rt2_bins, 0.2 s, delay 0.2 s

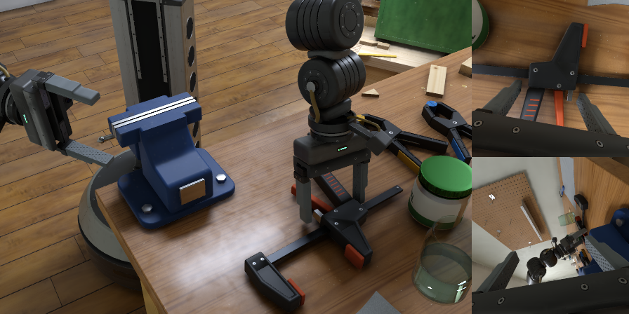R 662 226 165, 20 98 -4, -8 -3 -100, 110. L 585 567 20, 24 15 -96, 65 -76 4, 92. Camera 1180 551 620, -73 -17 -66, -23 97 0

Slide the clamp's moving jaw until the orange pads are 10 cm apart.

0 128 128 128 128 128 128 1 124 126 142 126 128 128 43
